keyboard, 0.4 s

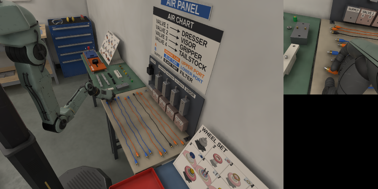R -272 883 1105, -4 92 40, 99 -1 11, 7, tips 22 37 129, 25 74 126, 8 52 89, -13 48 80. Base. Camera 889, 0 60 80, 100 -1 0

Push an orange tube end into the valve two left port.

> r6 z6 index -1 3 2
